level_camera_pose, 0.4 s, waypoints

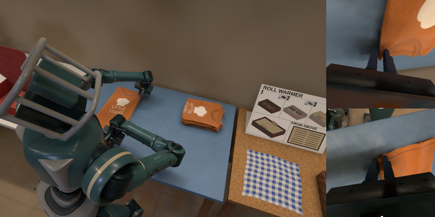R -249 981 643, -33 94 1, -90 -32 30, 13. L -104 982 1051, -21 93 29, -90 -30 30, 14. Base. Camera 1808, 3 73 68, 100 -4 0
R438745411467594501410468530013 L474745513479593529410470530014 B500500500

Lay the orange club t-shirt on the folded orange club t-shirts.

R438745411468595501410469530029 L475745512479593529409470530028
